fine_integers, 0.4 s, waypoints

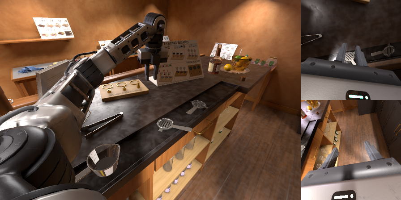R 530 -232 247, 84 12 -53, 14 -99 0, 76. L 481 483 170, 7 16 -99, 92 -39 0, 26. Base. Head 48 30. Camera 101 67 378, 58 64 -50, 74 -67 0
53030,-23211,24654,-26851,-1837,-14879,7642,48096,48307,17049,-25355,-16720,-2191,2596,0,0,0,8364,5228

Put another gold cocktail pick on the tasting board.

52994,-23225,24673,-26850,-1834,-14882,7642,48073,48303,17077,-25354,-16722,-2190,2596,-11929,9,-23,8335,5231
